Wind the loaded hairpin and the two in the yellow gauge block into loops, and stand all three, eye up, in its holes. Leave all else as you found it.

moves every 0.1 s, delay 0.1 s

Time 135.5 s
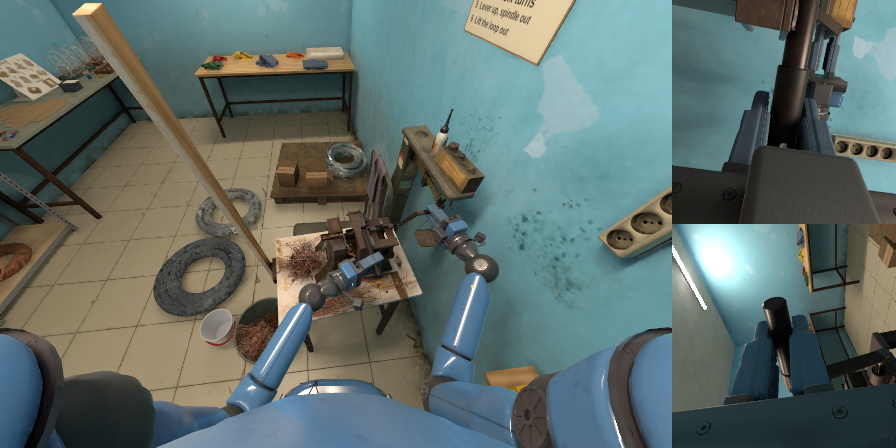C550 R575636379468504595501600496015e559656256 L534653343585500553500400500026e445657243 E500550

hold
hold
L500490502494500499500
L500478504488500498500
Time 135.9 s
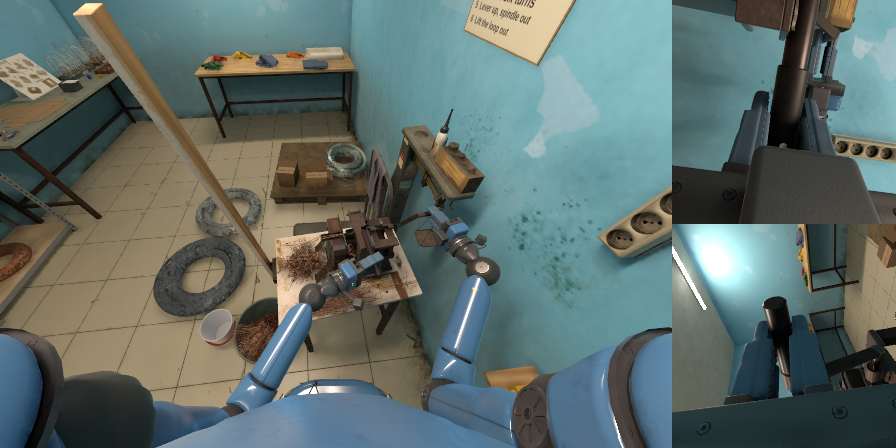C550 R575636379468504595501600496015e559657255 L534653343585500553500400501026e445657243 E500550

L499464509482500496500
L498457514479500495500
L497453520476499495500
L495453525475499495500
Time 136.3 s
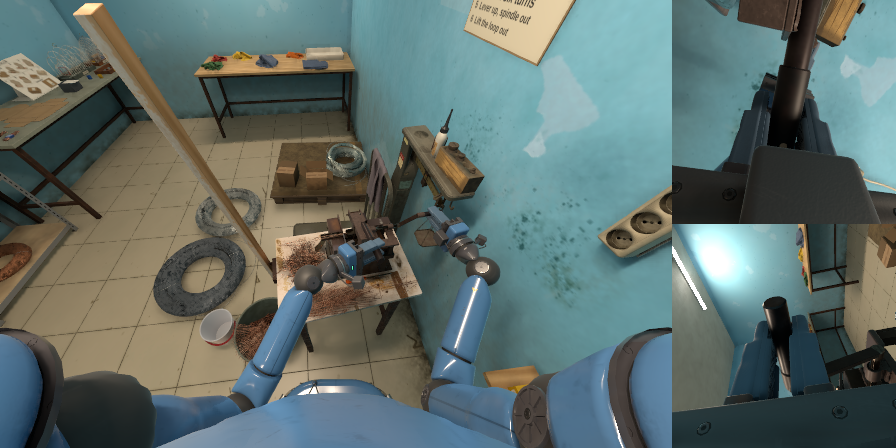C550 R575636379468504595501600496015e559657255 L533638347586511551495405530026e448657248 E500550

L494455531474499494500
L494458535473499494500
L493462540473500494500
L492466543473500494500
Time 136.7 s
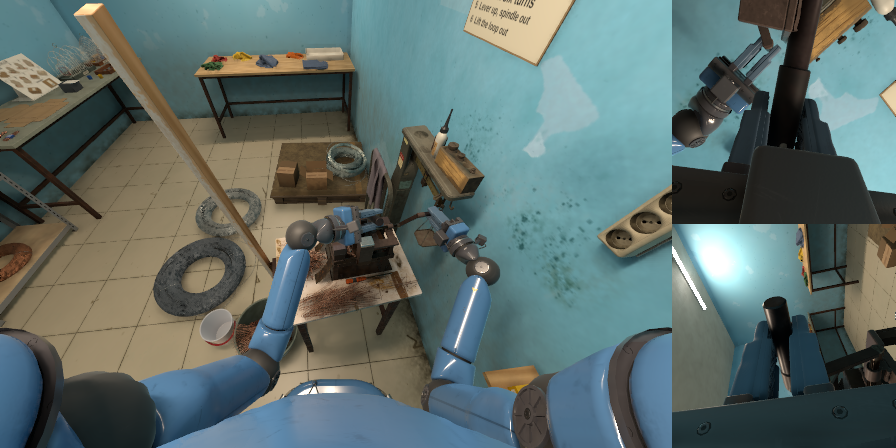C550 R575636379468504595501600496015e559657255 L530619360587523544487425565026e456653270 E500550

L491472546473499495500
L491477549474499495500
L491482551474499495500
L490488552473500495500
